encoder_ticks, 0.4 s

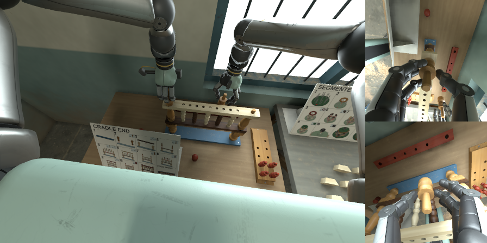R joints 100 17 -118 72 -71 23 -110, 594 -133 992, -13 4 -99, -26 -97 0, 31, tips 0 -26 145, 23 35 146, 0 23 149, -23 35 146. L joints 116 25 -118 105 -69 22 -12, 499 121 1081, -7 0 -100, 100 0 -7, 32, tips 0 28 145, 23 -7 145, 0 -21 148, -23 -5 144. Torso joints 833. Base. Head 8 60. Camera 123 9 1542, 49 7 -87, 14 -99 0
3182,2240,704,2870,1241,2315,800,31,0,-26,145,23,35,146,0,23,149,-23,35,146,3367,2330,708,3241,1261,2304,1909,32,0,28,145,23,-7,145,0,-21,148,-23,-5,144,833,0,0,2048,2136,2731

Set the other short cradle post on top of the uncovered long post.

3329,2335,668,3037,1227,2377,840,16,0,-21,143,23,35,146,0,16,147,-23,35,147,3367,2330,708,3242,1261,2303,1910,16,0,23,145,23,0,143,0,-17,147,-23,1,142,832,0,0,2048,2136,2731
